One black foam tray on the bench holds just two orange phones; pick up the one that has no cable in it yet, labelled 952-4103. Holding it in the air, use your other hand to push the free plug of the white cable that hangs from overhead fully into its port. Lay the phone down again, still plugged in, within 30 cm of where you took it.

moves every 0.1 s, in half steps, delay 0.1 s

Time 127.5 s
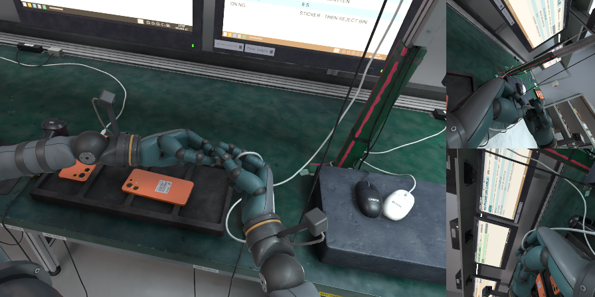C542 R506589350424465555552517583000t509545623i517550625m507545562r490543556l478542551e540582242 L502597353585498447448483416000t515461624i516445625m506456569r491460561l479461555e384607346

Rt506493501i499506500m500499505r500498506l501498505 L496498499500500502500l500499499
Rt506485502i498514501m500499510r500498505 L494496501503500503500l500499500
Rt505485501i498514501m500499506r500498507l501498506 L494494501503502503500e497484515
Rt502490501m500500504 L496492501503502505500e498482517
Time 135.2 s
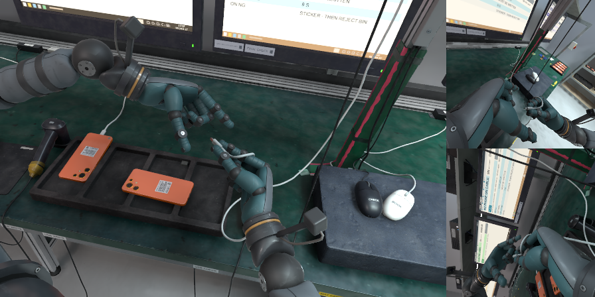C542 R506589350424465555552517583000t514538625i518552626m506545563r490543556l478542551e540583242 L499584357560553440435488425071t515512623i515396624m507457574r490460566l479461559e391581364

L470490523506496509500
L472500521512494516500
L473512518516492523500
L473518516518488527500
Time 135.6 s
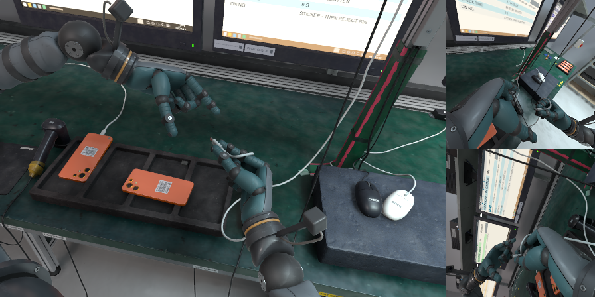C542 R506589350424465555552517583000t514538625i518552626m506545563r490543556l478542551e540583242 L493582363558560445439487422071t515512623i515396624m507457574r490460566l479461559e387577365

L474522514519488529500
L474524514519488529500
L476524514519488529500
L476524514519488530500
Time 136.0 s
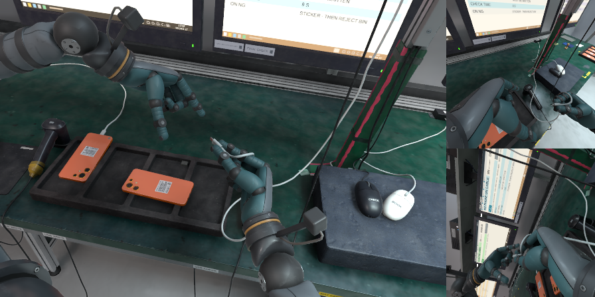C542 R506589350424465555552517583000t514538625i518552626m506545563r490543556l478542551e540583242 L487588367547578459449487415071t515512623i515396624m507457574r490460566l479461559e388571366

L476524514519488530500
L477526516519488529500
L476526514519488529500
L476528514519488529500
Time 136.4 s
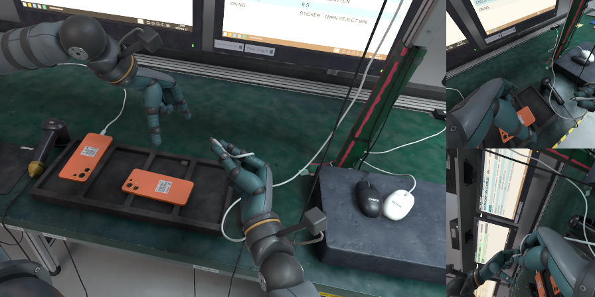C542 R506589350424465555552517583000t514538625i518552626m506545563r490543556l478542551e540583242 L482594371531592476460489409071t515512623i515396624m507457574r490460566l479461559e392567367

L478530513518488527500e525486502
L480534513518488525500
L480540511516490523500
L484548510513492520500
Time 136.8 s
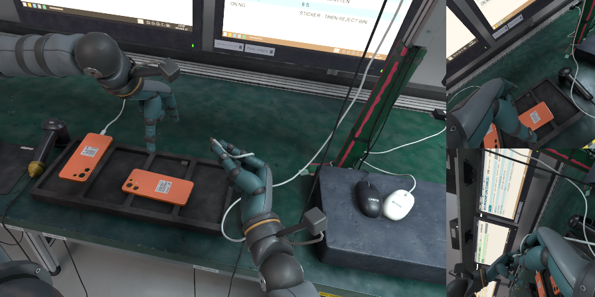C542 R506589350424465555552518583000t514538625i518552626m506545563r490543556l478542551e540583242 L477601375513599491470495405071t515512623i515396624m507457574r490460566l479461559e397565368

L487556507510494516500
L489566505507496511500
L492576502
L496584499502500502500e503534493
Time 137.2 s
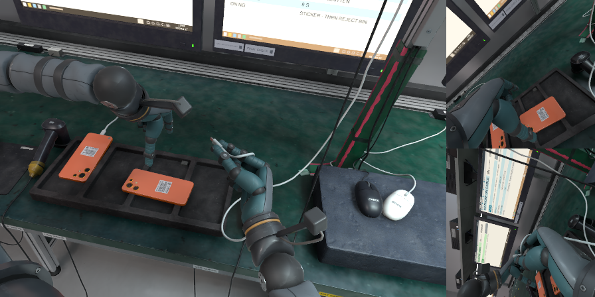C542 R506589350424465555552517583000t514538625i518552626m506545563r490543556l478542551e540583242 L474614378500600499476499403071t515512623i515396624m507457574r490460566l479461559e401569367

L498584498
L498568498
L498548498
L498524498
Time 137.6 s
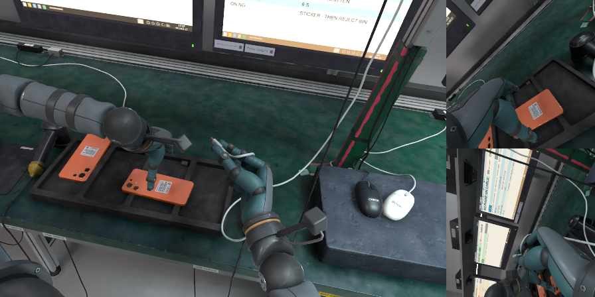C542 R506589350424465555552517583000t514538625i518552626m506545563r490543556l478542551e540583242 L473632378499600500476500403071t515512623i515396624m507457574r490460566l479461559e401577365

hold
L498500498
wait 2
Lm500500501
Li502498500m499499512r500501505l500501501
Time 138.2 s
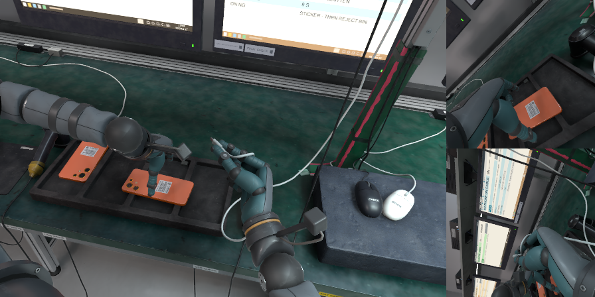C542 R506589350424465555552518583000t514538625i518552626m506545563r490543556l478542551e540583242 L473635378500600500476500403071t515512623i515396624m507457574r490460566l479461559e401579365

Li504498500m498486535r499499525l501502514
Li505498500m498463546r497474550l499491538
Li504499500m499443535r496441548l493458546
Lm500458515r499442527l491438527
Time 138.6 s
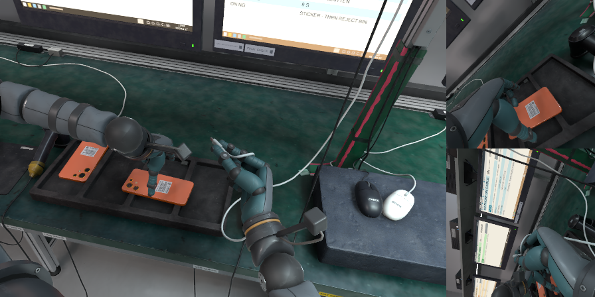C542 R506589350424465555552517583000t514538625i518552626m506545563r490543556l478542551e540583242 L473635378500600500476500403084t515512623i520394624m504433619r488448608l479459589e401579365

Li501500500m500476501r500460504l495450505
Lm500489499r501483498l499473493
hold
Ll500495497
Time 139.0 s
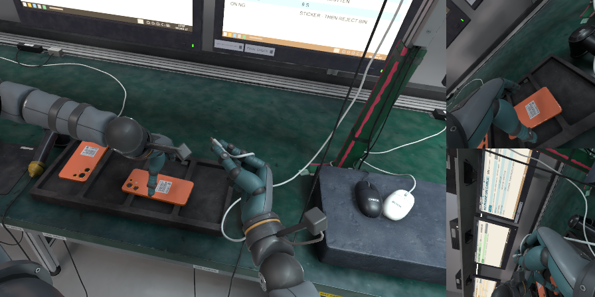C542 R506589350424465555552517583000t514538625i518552626m506545563r490543556l478542551e540583242 L474635378500600500476500403096t515512623i521394624m504396625r488394622l472399604e401579365

hold
hold
hold
Ll500501501
hold
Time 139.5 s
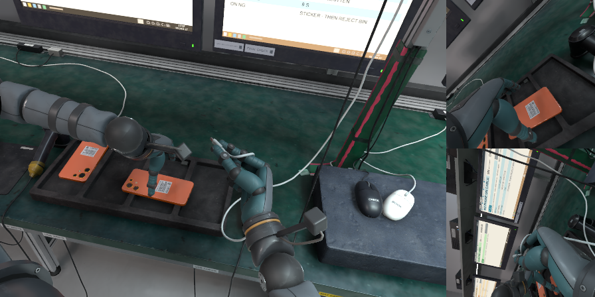C542 R506589350424465555552517583000t514538625i518552626m506545563r490543556l478542551e540583242 L473635378500600500476500403096t515512623i521394624m504394625r488393622l472395602e401579365

Ll501500500
Ll500499500
hold
hold
hold
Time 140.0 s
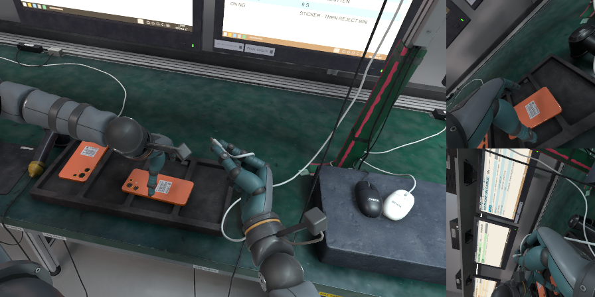C542 R506589350424465555552517583000t514538625i518552626m506545563r490543556l478542551e540583242 L473635378500600500476500403096t515512623i521394624m504394625r488393622l472396602e401579365

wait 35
L498506500t500491501i500508501m500505500r500504500l500503502
L496514501t500491501i500509501m500506500r500505500
L496522501t500493501m500506500
L497528503t500497501i500501500m500501500r500505500l501503502
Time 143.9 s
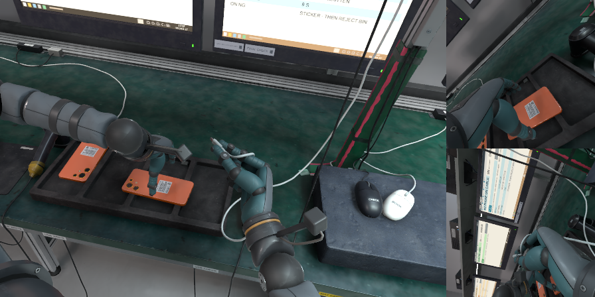C542 R506589350424465555552517583000t514538625i518552626m506545563r490543556l478542551e540583242 L473637378500600500475500403090t515505624i521401625m504398625r488397622l472397603e401579365

L496530501t500499500i500501500m500503500r500505500l501504502
L496526501
L498522498l500502501
L497520497t500501500
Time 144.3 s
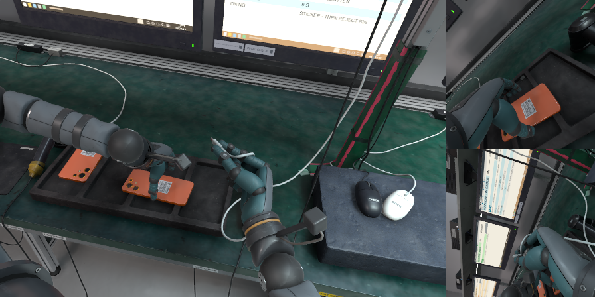C542 R506589350424465555552517583000t514538625i518552626m506545563r490543556l478542551e540583242 L473643379500600500475500403085t515503624i521404625m504402625r488403622l473402605e401583364

L497516497i500499500
L498510498
L498504498
hold
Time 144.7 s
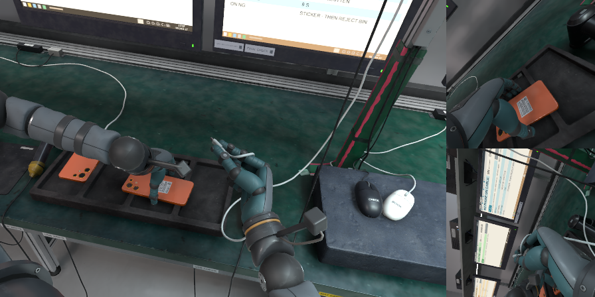C542 R506589350424465555552517583000t514538625i518552626m506545563r490543556l478542551e540583242 L473646378500600500476500403086t515504624i521403625m504403625r488403622l472402606e401584363

hold
hold
Lt500493500i500506500m500506500r500505500l500503501
Li500511500m500511500r500510500l500508503
Lt500493500i500506500m500506500r500504500
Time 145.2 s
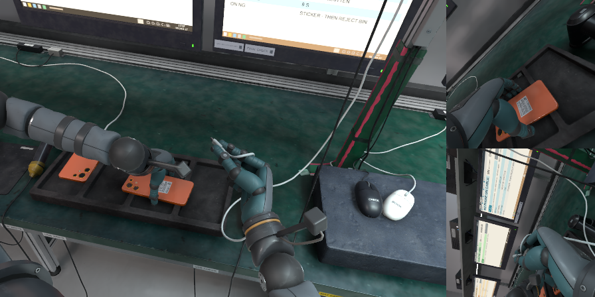C542 R506589350424465555552517583000t514538625i518552626m506545563r490543556l478542551e540583242 L473647378500600500476500403079t515500624i521407625m504406625r488406622l472405607e401585363

Lt500499500i500501500m500505500l500505502
Lt500480500i500508500r500501500l500504501
Lt502462496i500518499m500508499r500504500
Lt503450490i499526498m500512499r500506500
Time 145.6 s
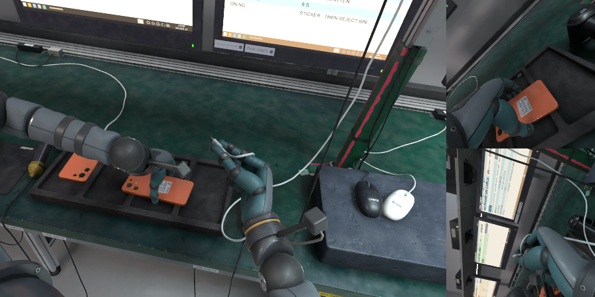C542 R506589350424465555552517583000t514538625i518552626m506545563r490543556l478542551e540583242 L473647378500600500476500403072t515497624i521411625m504410625r488409622l472412609e401585363

Lt503454491i499524498
Lt502457492m500514499l500502500
Lt501462494i500523499m500513499
Lt501466495i500520499m500511499r500505500
Lt500470497i500517500m500510499r500504500
Lt500473497i500516500m500509499
Lt499475498
hold
Lt499474498
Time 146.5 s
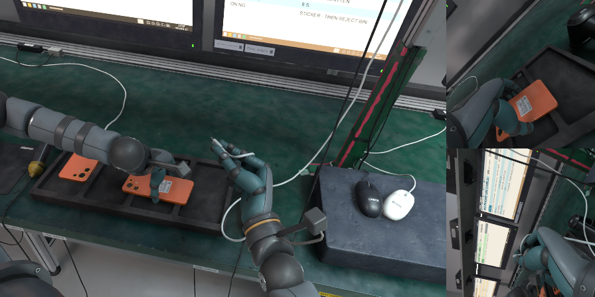C542 R506589350424465555552517583000t514538625i518552626m506545563r490543556l478542551e540583242 L473647378500600500476500403071t516496624i521410625m504410625r487409622l472415609e401585363

Lt500470497i500517499
Lt500467496i500518499m501510499
Lt501465496i500519499
Lt501466496
Li500518499m500510499
L496494499
L494484499e497486505
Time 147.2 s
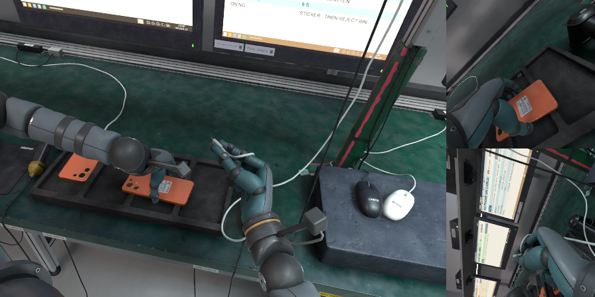C542 R506589350424465555552517583000t514538625i518552626m506545563r490543556l478542551e540583242 L473647378500600500476500403071t515496624i521411625m504410625r487409622l472415609e401585363

L490470502t501467496
L486460501
L484452504503500497500
L482452504509502496500
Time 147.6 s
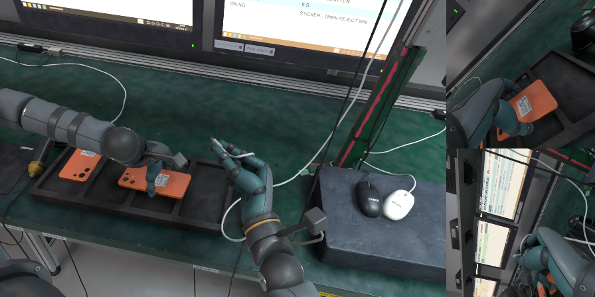C542 R506589350424465555552517583000t514538625i518552626m506545563r490543556l478542551e540582242 L471640378500600501475501403071t515496624i521411625m504410625r487409622l472415609e399581364

L479454507517502494500t501468496i499517499
L476456510525504492500
R493500504496498501500 L474458510531504491500
R487504513490494500500 L472460511532504489500t500470497m500509499e467488501
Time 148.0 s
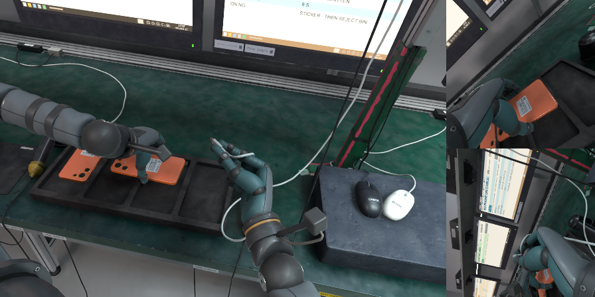C542 R506589350424465555552517584000t514538625i518552626m506545563r490543556l478542551e540582242 L468631381505599513474514404071t515496624i521411625m504410625r487409622l472415609e393578365

R479510525484490502500 L472460513534506488500t500471497i500517500e465488500
R474516539474486504500 L473460514535506490500e467492497
R468518546470482505500 L472462513533504490500t500472497i500516499e466496495
R468520546468482503500 L472462513534504488500t500471497r501504500e468498493
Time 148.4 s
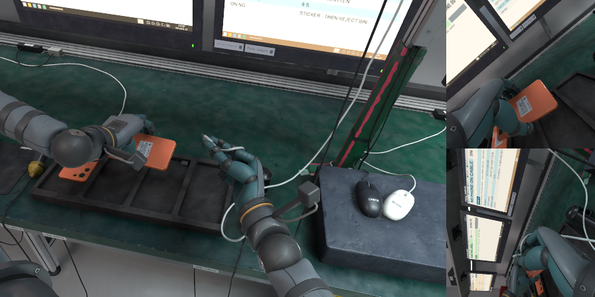C542 R501592357420472552544532584000t514538625i518552626m506545563r490543556l478542551e541582248 L462621385515590541473543414071t515496624i521411625m504410625r487409622l472415609e385576365

R468520546468482503500 L472462513534506488500t500470497i500517499
R467518544468482503500 L472464513532506489500
R467518544468482503500 L472464513532504489500t500472497i500515500
R468518546468482503500 L472462513534504488500
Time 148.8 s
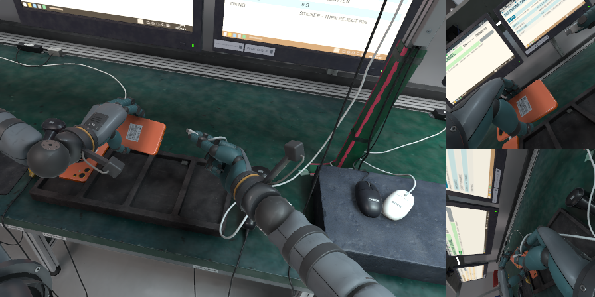C542 R494597368413481546530553579000t514538625i518552626m506545563r490543556l478542551e545574263 L456612389524575561475566429071t515496624i521411625m504410625r488410622l472415609e377575363

R469518546468484503500e482428601 L474462512536506488500
R469516542472486502500e473436596 L474464514535506490500t500473498m500508499
R465512537478488503500 L476466514531504491500
R464508529486492501500 L481474508525504492500i499514500r500503500
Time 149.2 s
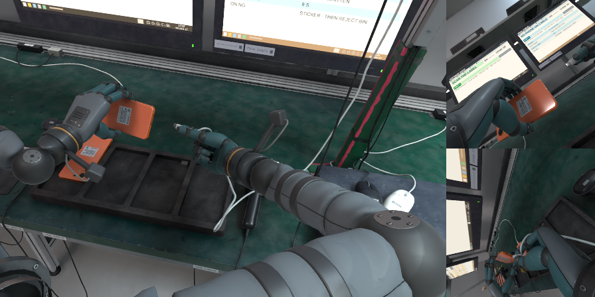C542 R487601378408488538520570569000t514538625i518552626m506545563r490543556l478542551e541559283 L451604393532555577479584449071t515497624i521411625m504410625r488410622l472415609e369575360

R462504521492496500500 L488484503515502494500
R460500515 Lt501471498i500515500
R464498512 L500496498502500500500t501470497r500504500
R471500509 Lt501469497i500516499m501509499
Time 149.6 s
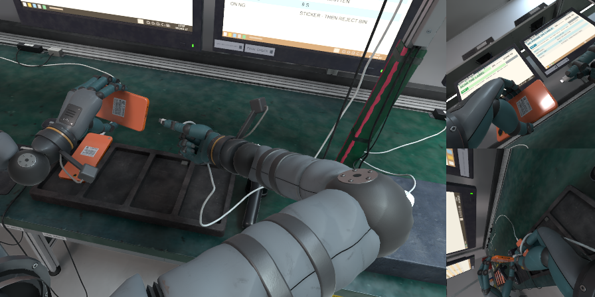C542 R478602383407490536517574565000t514538625i518552626m506545563r490543556l478542551e536556293 L449601394535546581481589458071t515497624i521411625m504411625r488410622l472415609e366575358

R481500504 Lt501467496i500517499
hold
R497498497 Lm500509499
Lt501468496
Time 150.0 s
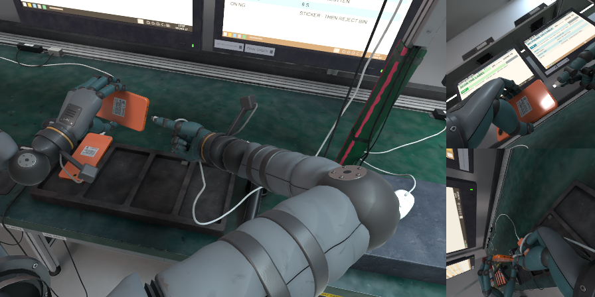C542 R475602384407490536518574565000t514538625i518552626m506545563r490543556l478542551e535557295 L449601395535546581481589458071t515497624i521411625m505411625r488410622l472415609e366575358

Lt501469497
hold
Lt501471497i499515499m500508499
R503500497 L503498497i499515500
hold
L501498496t500472498
hold
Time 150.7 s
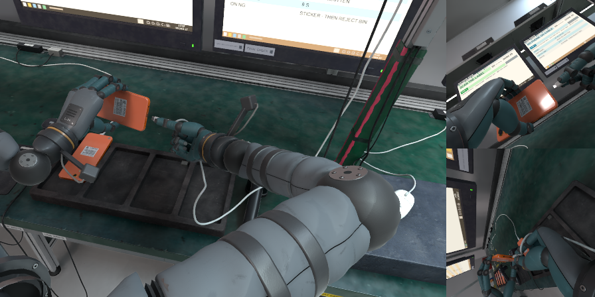C542 R475602384407490536518574565000t514538625i518552626m506545563r490543556l478542551e535557295 L449601395535546581481589458071t515497624i520411625m504411625r488410622l472415609e366575358

Lt500471497
R499498496 Lt501469496i500517499m500509499
R497500497503502503500 Lt501467496
R493500497504506507500 Lt500468496
R491502496507510511500 Lt500469497
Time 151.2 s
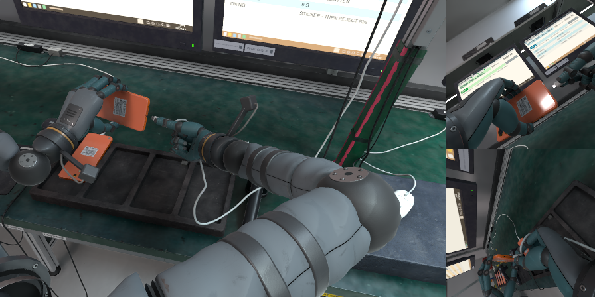C542 R475602384408489537517573566000t514538625i518552626m506545563r490543556l478542551e535558295 L449601394535546581481589458071t515497624i521411625m504411625r488410622l472415609e366575358

R487502497509512512500 Lt500470497i500516499
R489502498507512511500 Lt500472498i500515500m500508500
R493502497504510507500
Lt500473498i500514500
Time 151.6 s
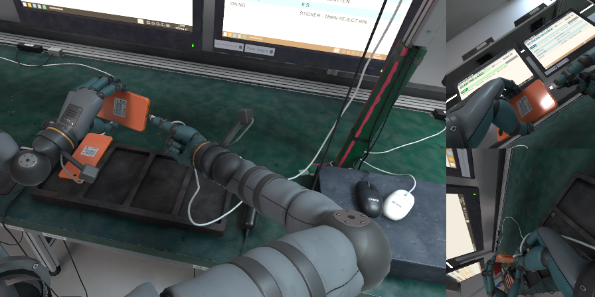C542 R473602385412480543517572568000t514538625i518552626m506545563r490543556l478542551e537571291 L449601394535546581481589458071t515497624i521411625m504411625r488410622l472415609e366575358

R499500496500502502500 Lt500471498i500515500m501508499
Lt500468497i500516500m501509499
Lt500467496i500517499
Lt501463495i499519499m500510499r500505500
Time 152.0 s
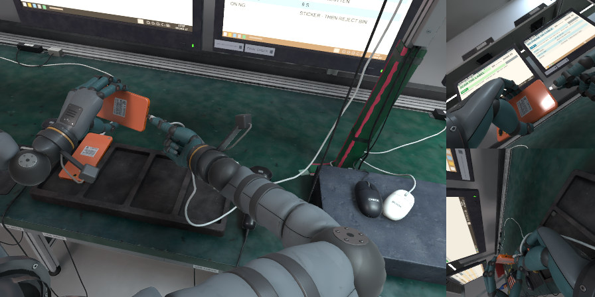C542 R473603385414478546517572568000t514538625i518552626m506545563r490543556l478542551e536574289 L449601394535546581481589458071t515497624i521411625m505411625r488410622l472415609e366575358

Lt501461494i499520498m500511498
R498498498502500500500 Lt501462495i499520499
R496498499 Lt501463495i500519499m500510499
R494500499502500500500 Lt501465495i500518499m500509499
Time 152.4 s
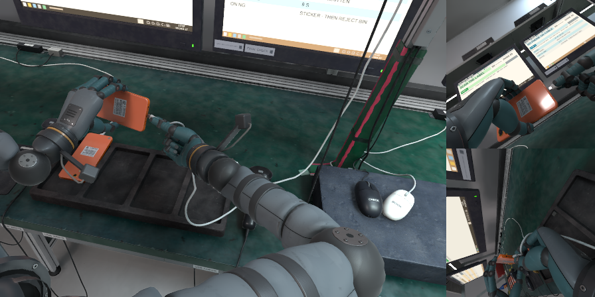C542 R472603385414477545517571568000t514538625i518552626m506545563r490543556l478542551e536574289 L449601394535546581481589458071t515497624i520412625m504411625r487410622l472415609e366575358

hold
R496500499502500500500 Lt501466496
R494498499 Lt501467496i500517499r500504500
Lt501469497i500515500m501508499
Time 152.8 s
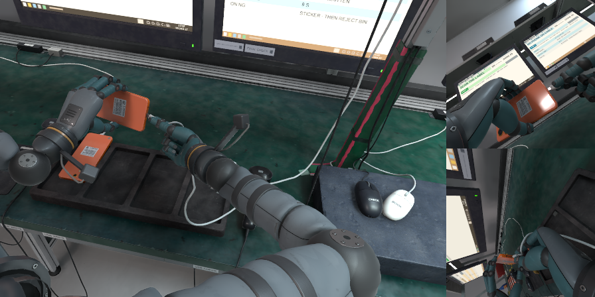C542 R472603385414477545518570569000t514538625i518552626m506545563r490543556l478542551e536576289 L449601395535546581481589458071t514497624i521412625m504411625r487410622l472415609e366575358

Lt501470497
Lt501471498
Lm500508499
Lt502469497i500516499
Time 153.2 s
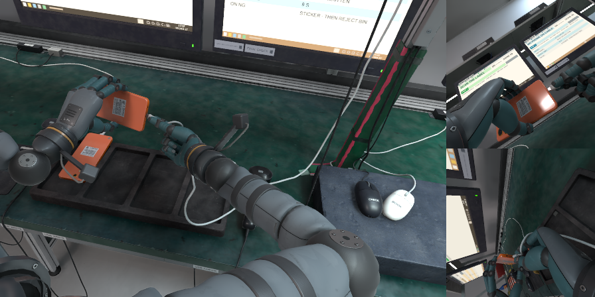C542 R472603385414477545518570569000t514538625i518552626m506545563r490543556l478542551e536576289 L449601395535546581481589458071t514497624i521411626m504411625r487410621l472415609e366575358

R497500497 Lt503464495i500518499m500510499
R501500494502498500500 Lt503461495i500520499r501505500
Lt503462495i500519499
R501498496503500497500
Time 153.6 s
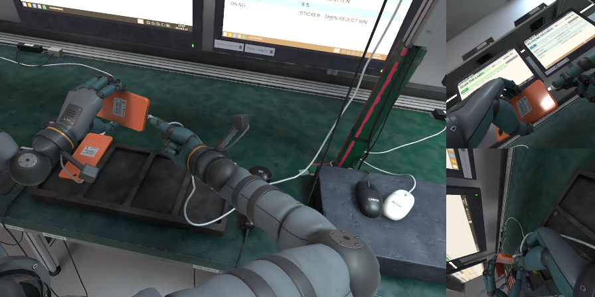C542 R472603385413477544517570570000t514538625i518552626m506545563r490543556l478542551e536576289 L449601394535546581481589458071t514497624i521412625m504411625r488410621l472415609e366575358

hold
R497500497502500500500
R495500497
R494500499 Lt502464495
